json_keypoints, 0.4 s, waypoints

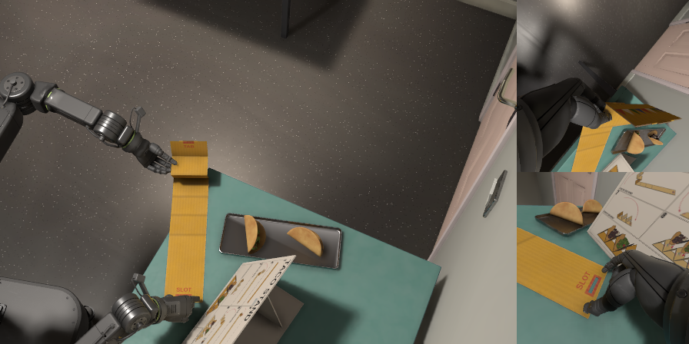R 651 64 13, -7 41 -91, 98 17 0, 43, tips 14 1 105, 14 76 106, 5 37 61, -8 34 54, -18 33 49. L 546 428 64, 95 -30 -11, 4 -24 97, 0, tips 12 -33 104, 16 -42 105, 4 -41 104, -11 -38 102, -23 -40 92. Base. Camera 931 -433 1592, -8 49 -87, 99 17 0
{"right": {"points": [660.1, 15.0, 121.8, 620.2, 58.4, 12.6, 682.4, 69.4, 12.5], "thumb": [14.5, 0.6, 104.7], "index": [14.2, 75.8, 105.7], "middle": [5.0, 36.9, 61.0], "ring": [-8.2, 33.9, 54.1], "little": [-18.2, 33.2, 49.2]}, "left": {"points": [432.8, 463.9, 77.8, 546.9, 425.6, 73.8, 546.1, 430.3, 54.4], "thumb": [12.5, -32.6, 104.1], "index": [15.6, -41.6, 105.0], "middle": [4.2, -41.3, 103.6], "ring": [-11.0, -38.3, 102.3], "little": [-22.7, -39.7, 92.1]}, "base": [0.0, 0.0, 0.000]}

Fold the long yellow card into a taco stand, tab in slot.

{"right": {"points": [661.9, 16.7, 110.4, 622.3, 59.7, 1.5, 680.7, 69.9, 0.5], "thumb": [12.8, 3.8, 105.0], "index": [12.1, 74.8, 105.7], "middle": [4.9, 36.9, 61.6], "ring": [-8.3, 34.2, 54.7], "little": [-18.0, 33.2, 49.6]}, "left": {"points": [439.8, 432.3, 84.7, 553.4, 397.3, 65.7, 551.8, 407.1, 48.3], "thumb": [13.7, -52.4, 95.7], "index": [16.3, -30.0, 100.0], "middle": [3.7, -38.2, 101.6], "ring": [-10.4, -36.3, 101.4]}}
